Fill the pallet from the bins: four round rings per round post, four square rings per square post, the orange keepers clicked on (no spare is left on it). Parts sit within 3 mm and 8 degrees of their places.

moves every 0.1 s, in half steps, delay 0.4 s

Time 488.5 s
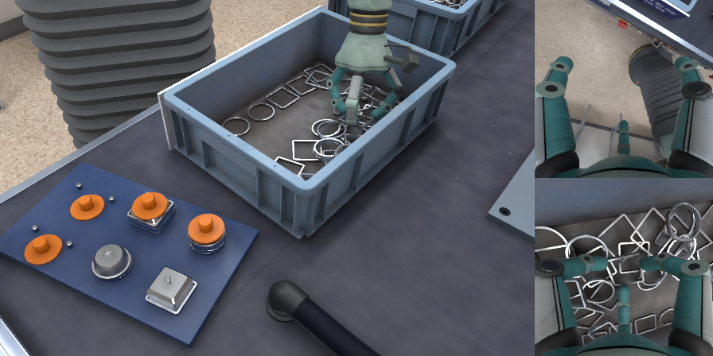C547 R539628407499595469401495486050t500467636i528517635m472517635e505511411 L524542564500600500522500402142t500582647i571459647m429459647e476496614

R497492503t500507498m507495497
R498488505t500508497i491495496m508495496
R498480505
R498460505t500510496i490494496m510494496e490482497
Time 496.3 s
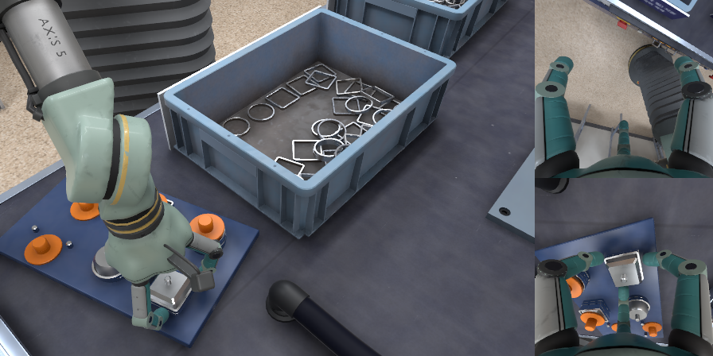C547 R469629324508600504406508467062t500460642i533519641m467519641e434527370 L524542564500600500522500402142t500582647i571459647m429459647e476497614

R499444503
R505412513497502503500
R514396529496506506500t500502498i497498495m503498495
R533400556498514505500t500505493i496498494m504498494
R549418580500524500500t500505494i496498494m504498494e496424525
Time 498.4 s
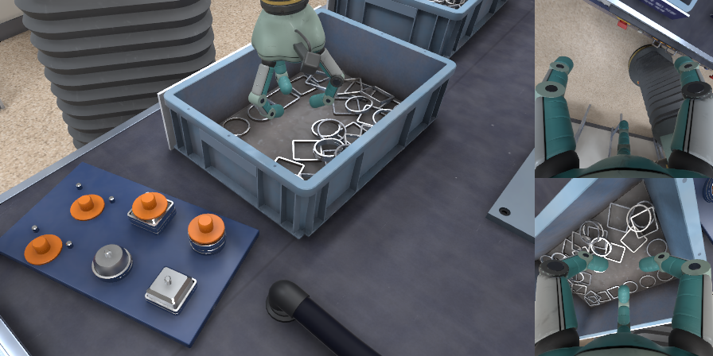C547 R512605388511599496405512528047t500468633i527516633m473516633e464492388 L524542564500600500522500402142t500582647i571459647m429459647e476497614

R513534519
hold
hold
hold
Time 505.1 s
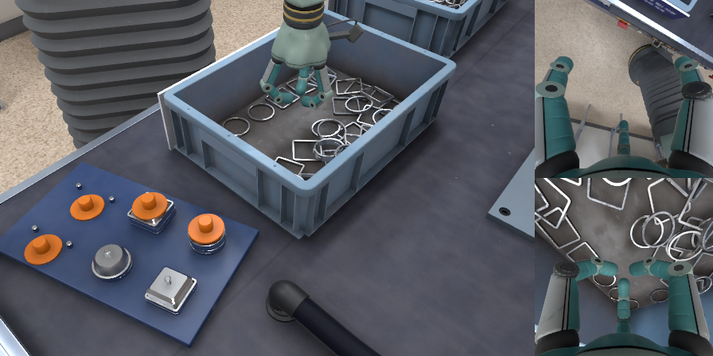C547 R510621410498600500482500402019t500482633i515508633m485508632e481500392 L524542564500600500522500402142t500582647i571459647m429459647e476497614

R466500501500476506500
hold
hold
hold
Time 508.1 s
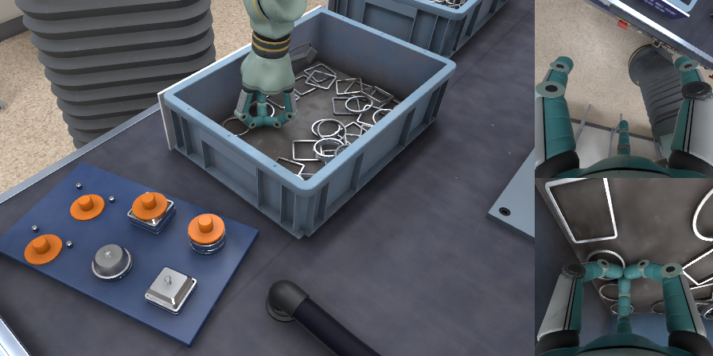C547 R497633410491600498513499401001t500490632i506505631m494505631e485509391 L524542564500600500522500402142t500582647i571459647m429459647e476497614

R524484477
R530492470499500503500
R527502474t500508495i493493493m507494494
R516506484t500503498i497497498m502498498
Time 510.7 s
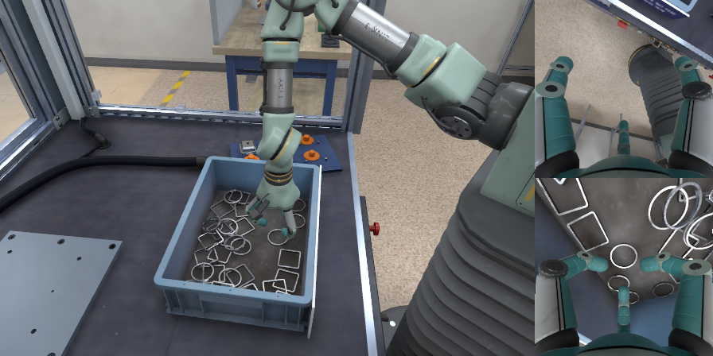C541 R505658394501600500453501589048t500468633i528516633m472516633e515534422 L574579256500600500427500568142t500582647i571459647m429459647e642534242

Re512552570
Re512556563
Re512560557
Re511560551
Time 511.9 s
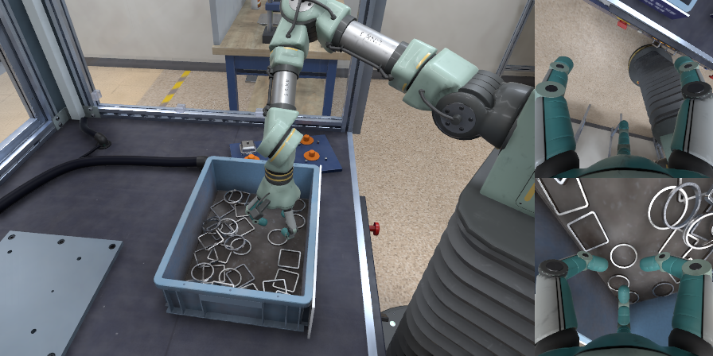C541 R505658395500600499453500588048t500468633i528516633m472516633e520553447 L574579256500600500427500568142t500582647i571459647m429459647e642534242

R503540503501512498500
R504530501
R504522501499504502500
R504514499
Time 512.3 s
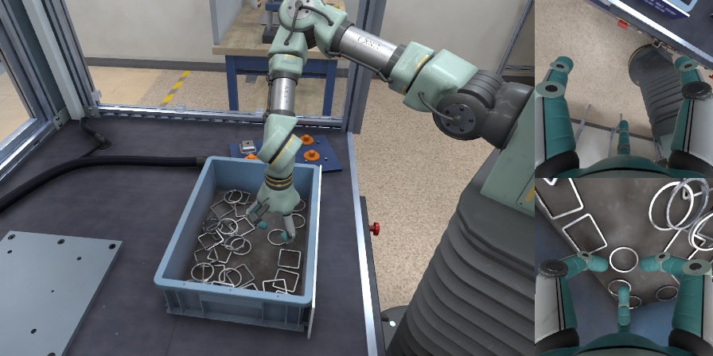C541 R505665394501600500459501591048t500468633i528516633m472516633e519560448 L574579256500600500427500568142t500582647i571459647m429459647e642534242

R504510501
R502504501
R501502502t500504500i497498500m503498500
Rt500505500i496498500m504497500
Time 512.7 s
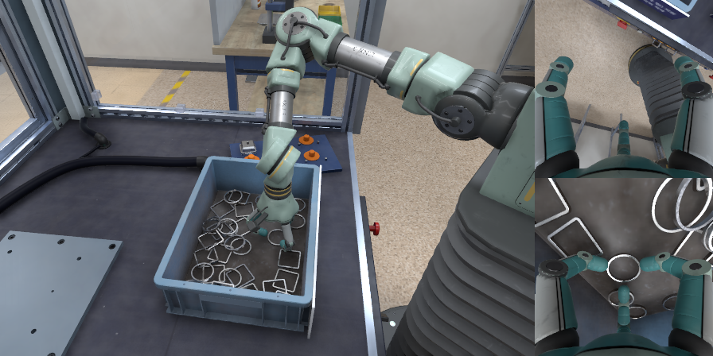C541 R505669394501600499462501592048t500468633i528516633m472516633e519566448 L574579256500600500427500568142t500582647i571459647m429459647e642534242

Rt500504500m504497500
Rt500501499i496498497m504498498
Rt500502499i495497497m505497497
R502498501
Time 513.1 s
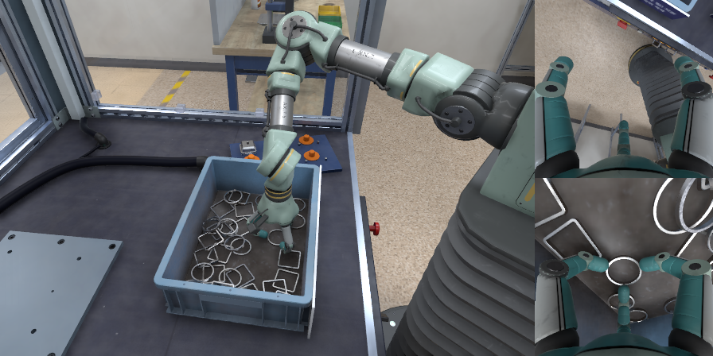C541 R505670394501600499462501592045t500470633i527515633m473515633e519567449 L574579256500600500427500568142t500582647i571459647m429459647e642534242

R502496501
R504494501
R504492501t500503499
R504488501i495497498m505497498
R502480501t500504498i494497497m506497497
R503462505t500505498i493496497m506496497
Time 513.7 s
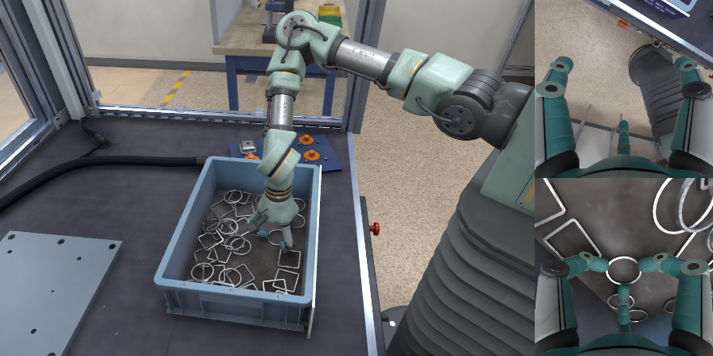C541 R505670395501600499462501592044t500469633i526515632m474515632e519567449 L574579256500600500427500568142t500582647i571459647m429459647e642534242

R504446509500502500500m507496497
R503434519500510500500t500506497i492496496m508495496
R504430530500520500500t500507497i491495496
R503430542500530500500i490495495m509494495
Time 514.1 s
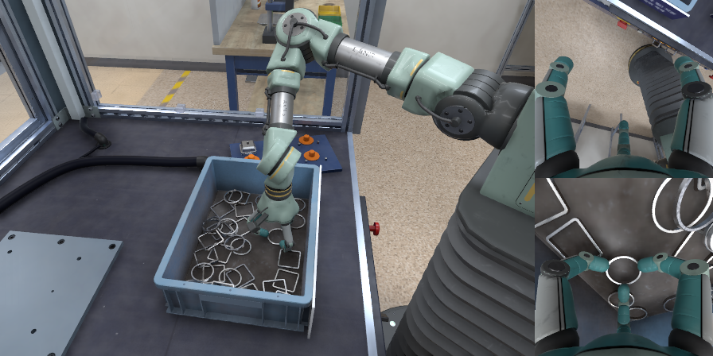C541 R505667395501600499462501592044t500469633i526514632m474515632e519563448 L574579256500600500427500568142t500582647i571459647m429459647e642534242

R503432551500536500500t500508496i489494495m510494495
R504432555500538500500
R505432557501538498500t500509495i488493494m511493494
R506440549501532498500
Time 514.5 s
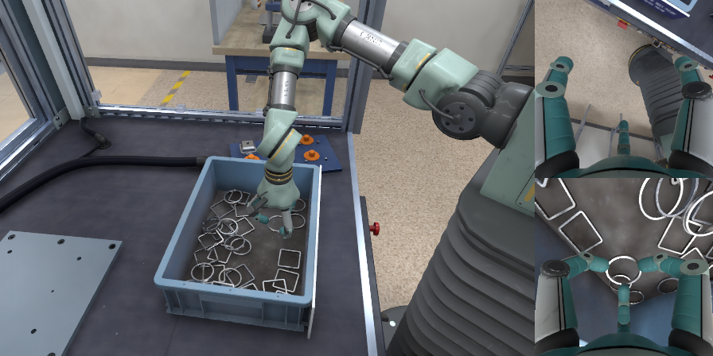C541 R505656399500600499470501595044t500469633i526514632m475515632e524547448 L574579256500600500427500568142t500582647i571459647m429459647e642534242

R504452540502526501500t500510495i486493493m512492493
R502472523502516501500i486492492m513491492
Rt500511494i485492492m514491492
R502496501
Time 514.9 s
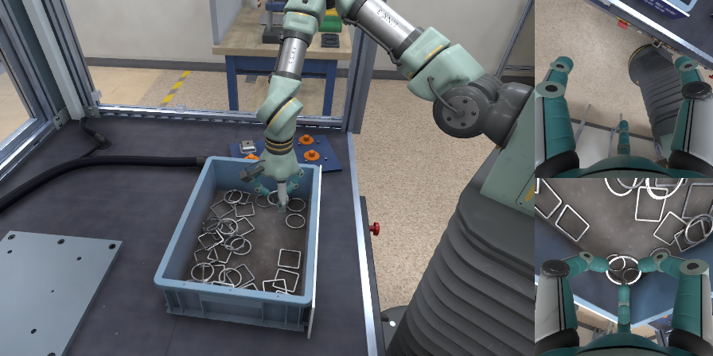C541 R506643410501600499496501600044t500470633i526514633m475515632e534533450 L574579256500600500427500568142t500582647i571459647m429459647e642534242

Rt500512494i484491491m515490491
Rt500513493i483491490m516489490
hold
Rt500514492i482490489m517488489
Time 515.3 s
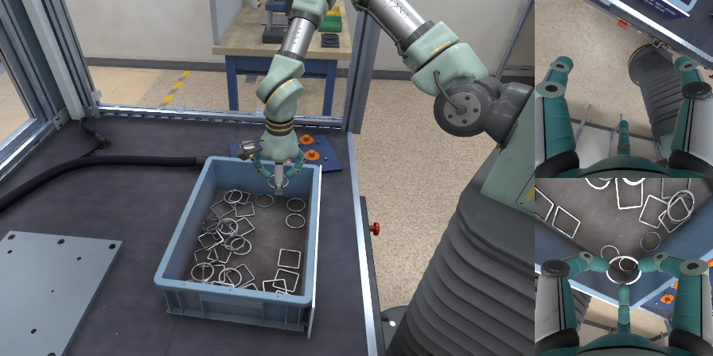C541 R506639413500600500503500600044t500470633i526514633m475515632e537530451 L574579256500600500427500568142t500582647i571459647m429459647e642534242

Rt500515492i481489488
hold
hold
R503484521500506500500
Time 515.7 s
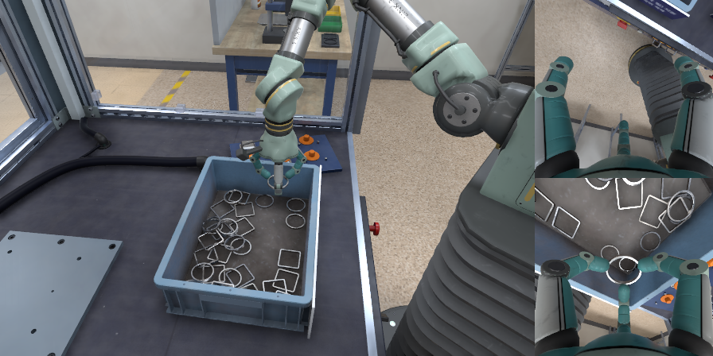C541 R506639413500600500503500600044t500470633i526514633m475515632e537530451 L574579256500600500427500568142t500582647i571459647m429459647e642534242

R504474549500512500500
R504466584499520502500
R506470609499524502500
R506478624499528502500
R505490630500530500500
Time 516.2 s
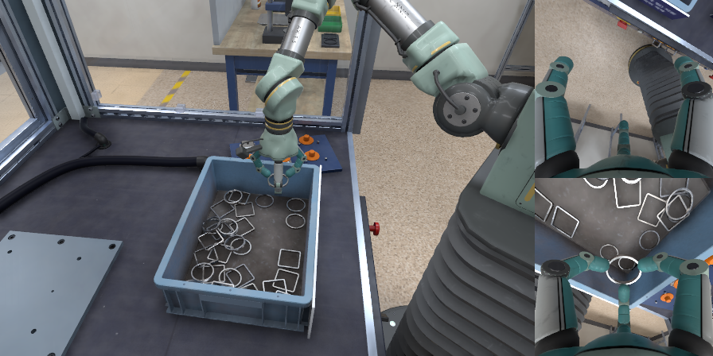C541 R506637416501600500506500600044t500470633i526514633m475515632e540528452 L574579256500600500427500568142t500582647i571459647m429459647e642534242

R505504630500530500500
R503514627500530500500
R504524625502528501500
R504530623502528501500
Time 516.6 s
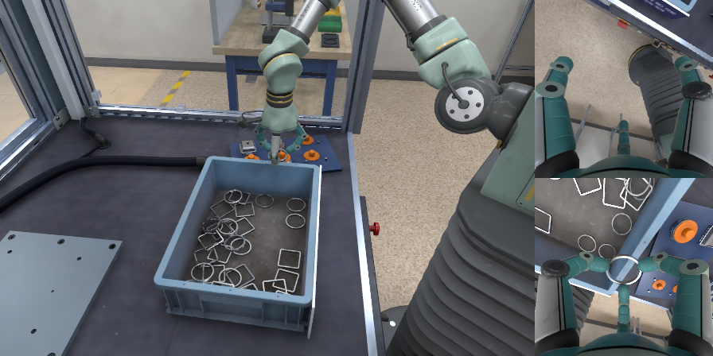C541 R506634438500600499523501597044t500470633i526514633m475515632e553525458 L574579257500600500427500568142t500582647i571459647m429459647e642534242

R507538622502528501500
R507542622501530502500
R506550617501530502500t500515491m517487488
R505556607501528502500
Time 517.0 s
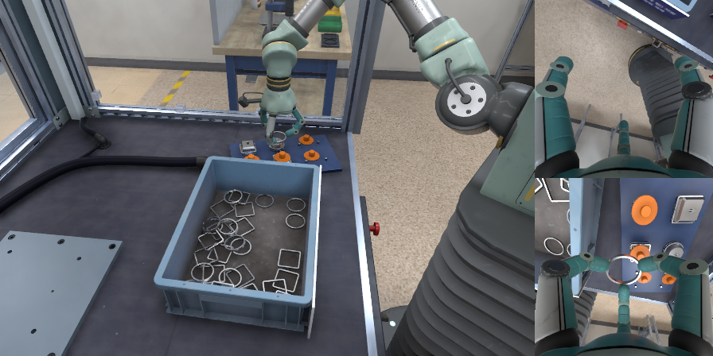C541 R507638461500600499541501591044t500470633i526514633m475515632e558531465 L574579256500600500427500568142t500582647i571459647m429459647e642534242

R503560575502520501500
R503556544
R502536517
R503514505
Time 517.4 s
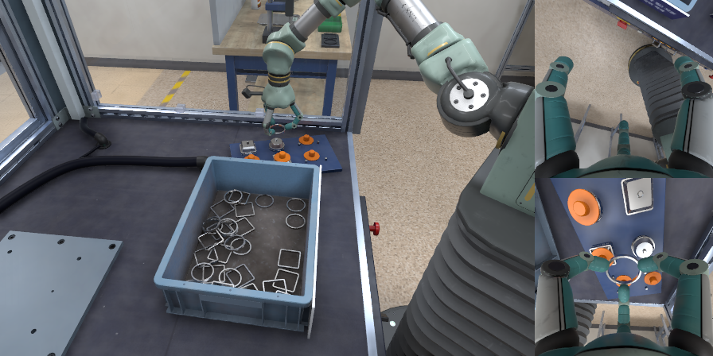C541 R508649486498600499559502581044t500469633i526514633m475515632e559541471 L574579257500600500427500568142t500582647i571459647m429459647e642534242

hold
hold
hold
hold
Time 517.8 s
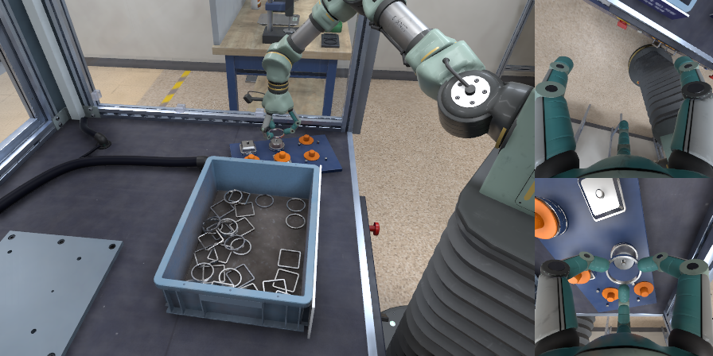C541 R507656489499600500561501579044t500469633i526514633m475515632e557548473 L574579256500600500427500568142t500582647i571459647m429459647e642534242

Ri481490489m517486489
hold
hold
R504510499498498501500
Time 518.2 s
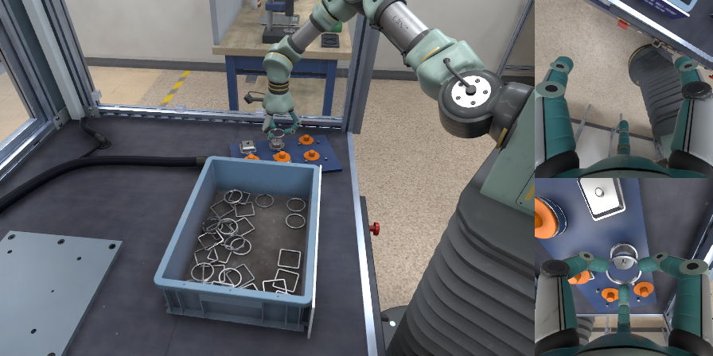C541 R508656489498600500561501579044t500469633i526514633m475515632e557548473 L574579256500600500427500568142t500582647i571459647m429459647e642534242

R504524499
R502530501e495532509
R502526501e494528507
R502520501e495518503
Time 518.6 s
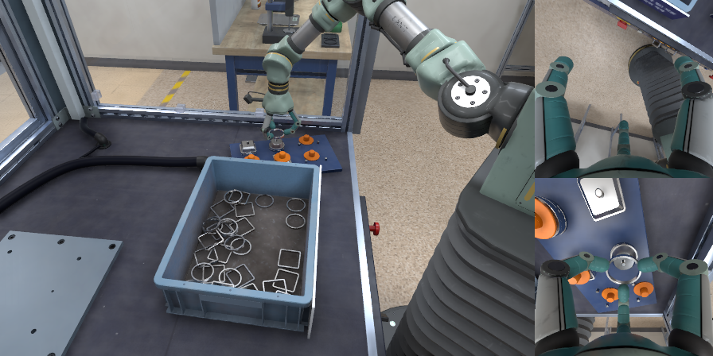C541 R508656489498600500561501579044t500469633i526514633m474514633e557548473 L574579256500600500427500568142t500582647i571459647m429459647e642534242

R504516501e490514499
R502514499
R502514501t500512494i486492493m513489492
R502510501t500504498i495497498m505496498
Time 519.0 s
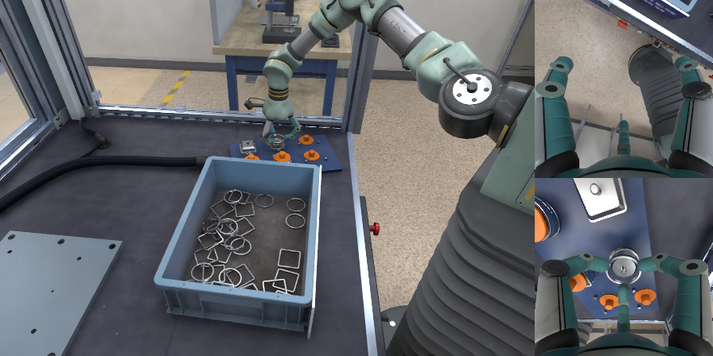C541 R508662489498600499560502580044t500469633i525514633m474514633e556553474 L574579257500600500427500568142t500582647i571459647m429459647e642534242

Rt500499500i501500500m499500500
Rt500498502i502501500m498501500
Rt500496505i503502502m497502502
Rt500494507i507504506m493504506
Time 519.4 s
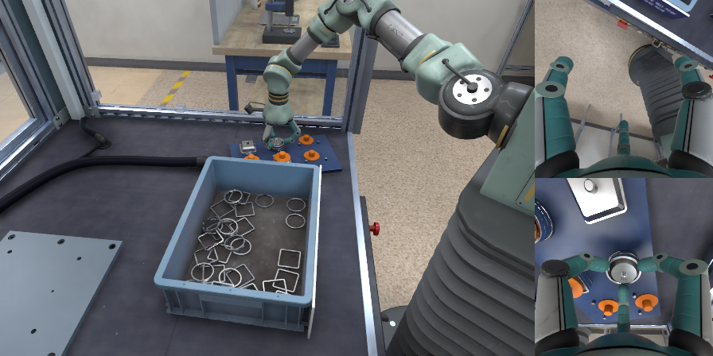C541 R507665489498600499560502580044t500469633i525514633m474514633e555555474 L574579256500600500427500568142t500582647i571459647m429459647e642534242

Rt500497503
Rt500498501m496503504
Rt500498501
Rt500499500
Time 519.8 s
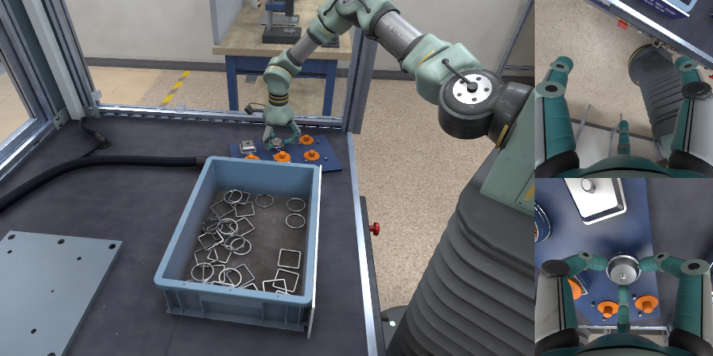C541 R508665489498600499560502580051t500465638i529516635m471516635e555555474 L574579256500600500427500568142t500582647i571459647m429459647e642534242

Rt500500499
hold
R502494499t500499500
R502472499t500499501
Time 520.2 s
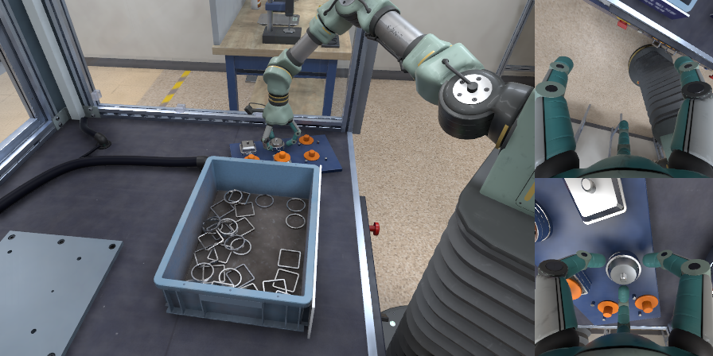C541 R508665489498600499560502580059t500463640i533518639m467519639e555555474 L574579256500600500427500568142t500582647i571459647m429459647e642534242

R502446499
R499422489500502500500
R494414476502506499500t500502498i496498495m504498495
R487426457504520499500t500512494i489494494m511494494
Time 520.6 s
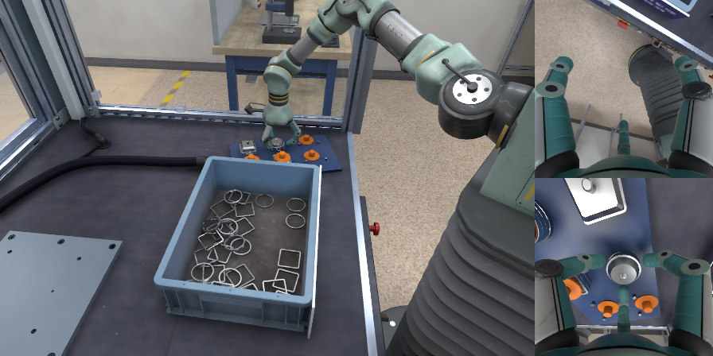C541 R507664489498600499560502580059t500463639i533518639m467519639e555554474 L574579256500600500427500568142t500582647i571459647m429459647e642534242

R479444440506534500500t500512494m511494495
R473460424508542500500i491495498m509494498
R469462415510544501500m506497499
R468462411510544503500t500502499i495497499m505497499e456454449
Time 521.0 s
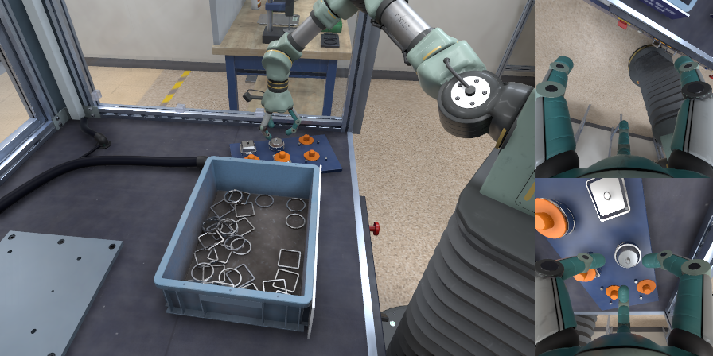C541 R506650485498600501564500577051t500466637i528516635m471517635e557543471 L574579256500600500427500568142t500582647i571459647m429459647e642534242

R468462411508544502500t500502500i495497500m505497500
R469464413508544502500t500503500
R469466413508544502500t500502500i499500500m500500499
R469472413510544503500t500506498i495498497m505497497
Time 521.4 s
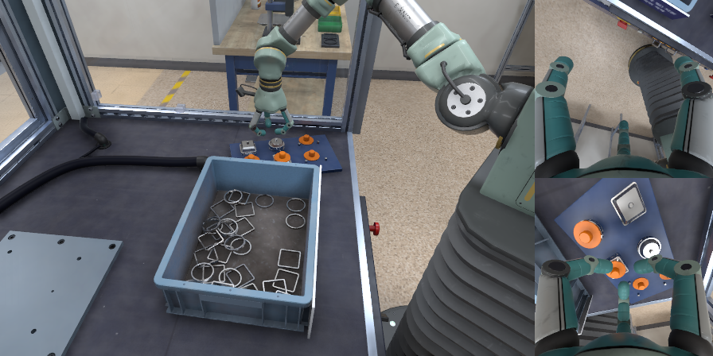C541 R500643471499600507583496556031t500475633i520511633m481511633e549533462 L574579256500600500427500568142t500582647i571459647m429459647e642534242

R468476411510544503500t500503500i499499500m501499500
R467482408510544501500t500502499i496497498m504498498
R467486406508544500500t500507497i490494494m510494494
R468496411508544502500t500501499i498499499m502499499
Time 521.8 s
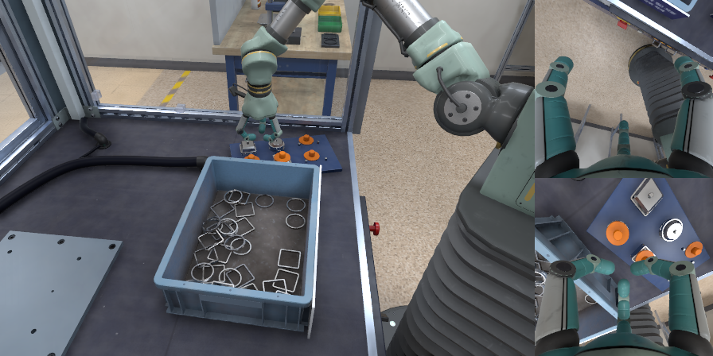C541 R493636452501599514596495527021t500480632i515509632m485509632e541527451 L574579256500600500427500568142t500582647i571459647m429459647e642534242

R470508418508544502500t500504499i496498498m504498498
R474526427508544502500t500498502i507504504m494504504
R476544434508544502500t500499502
R483560448510544503500
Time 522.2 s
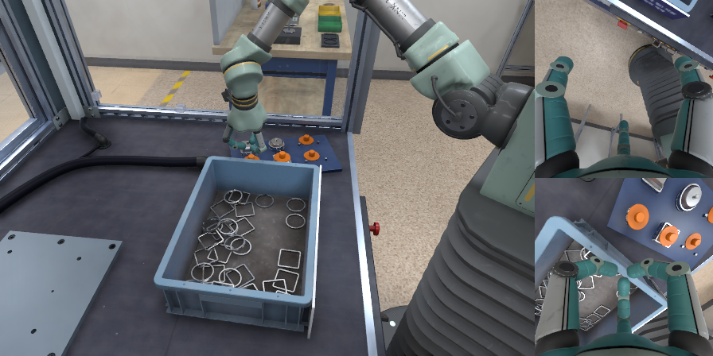C541 R487635437505598519600494502008t500484630i509505628m491505628e531525439 L574579256500600500427500568142t500582647i571459647m429459647e642534242

R487570463510540503500
R497570481506528502500
R500560494
R504536501
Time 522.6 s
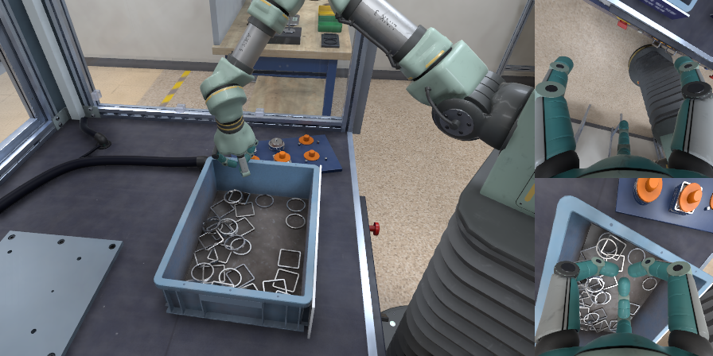C541 R481644424511597524595496470018t500483632i515509632m486508632e519532429 L574579256500600500427500568142t500582647i571459647m429459647e642534242

R504514501
hold
hold
hold
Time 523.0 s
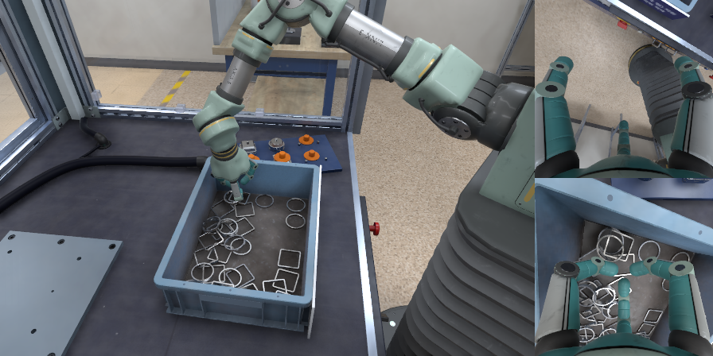C541 R481654422513596524592497462019t500483632i515509632m485509632e513541426 L574579256500600500427500568142t500582647i571459647m429459647e642534242

hold
hold
hold
R502496501499514504500
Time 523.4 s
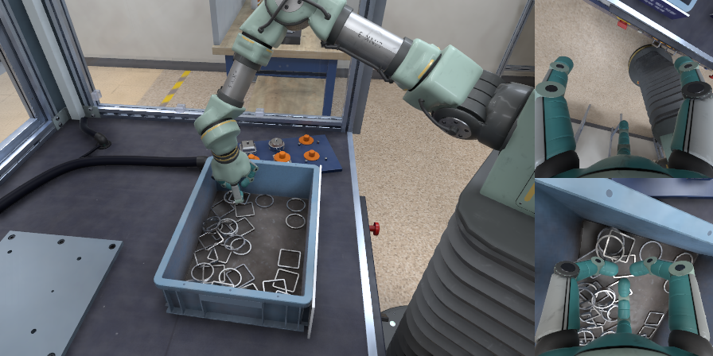C541 R481655422512596524592498462019t500483632i515509632m485509632e513541426 L574579256500600500427500568142t500582647i571459647m429459647e642534242

R499496498500526506500
R497496497500538508500
R495498497502542509500
R497498497500544508500
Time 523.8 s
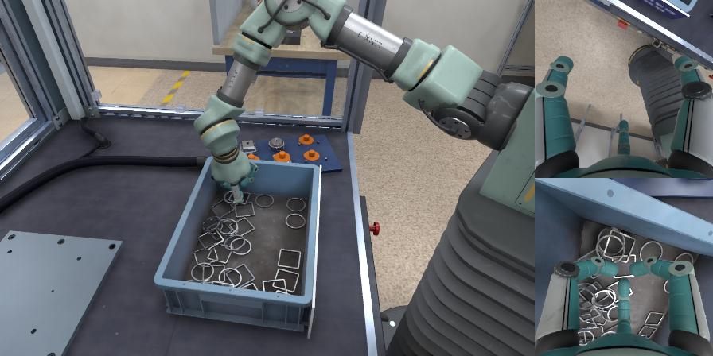C541 R481655422512596524592498460019t500483632i515509632m485509632e513541426 L574579256500600500427500568142t500582647i571459647m429459647e642534242

R497498497500544508500
R497498497500544508500
R497498497502544509500
R499500498502544509500
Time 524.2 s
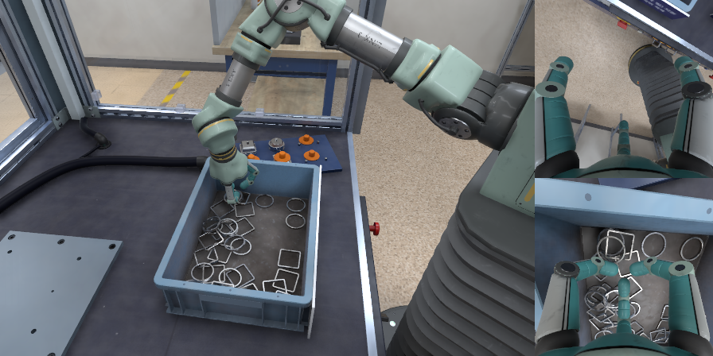C541 R480655421513597521578503438019t500483632i515509632m485509632e513542426 L574579256500600500427500568142t500582647i571459647m429459647e642534242

R499500498500544508500
R501500498500544508500
R500502500500542508500
R498514499500530506500
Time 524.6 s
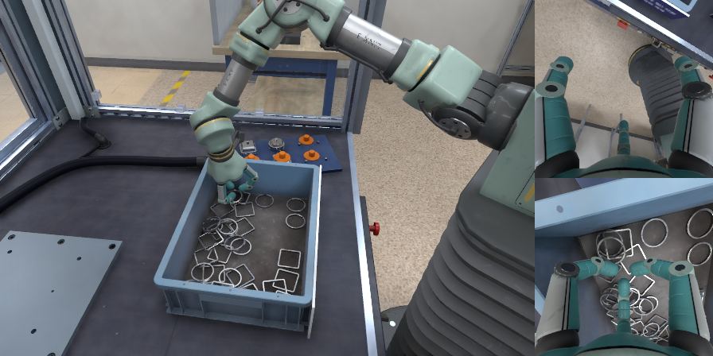C541 R478655421513598518557507418019t500483632i515509632m485509632e512543426 L574579256500600500427500568142t500582647i571459647m429459647e642534242

R498528499501518504500
R502536501499508502500
R505536503
R507528504
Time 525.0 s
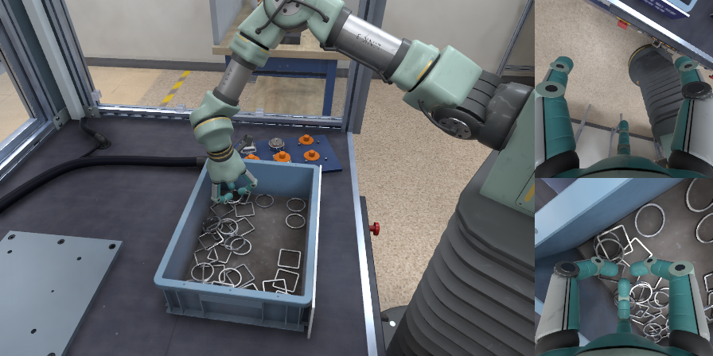C541 R478657420513598514534509406019t500483632i515509632m485509632e512543427 L574579256500600500427500568142t500582647i571459647m429459647e642534242

R507522506
R503512503
R503508503
R504504501
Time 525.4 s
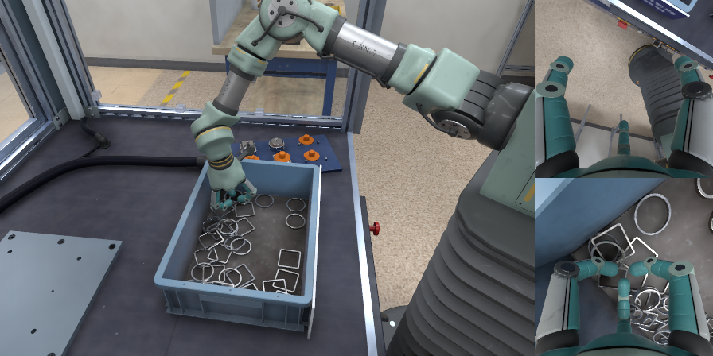C541 R478664421513598514530509405019t500483632i515509632m485509632e510549427 L574579256500600500427500568142t500582647i571459647m429459647e642534242

Rt500505500i497498500m503498500
Ri496498500m504498500
Rt500505500m504498500
Rt500504500i496498500m504497500
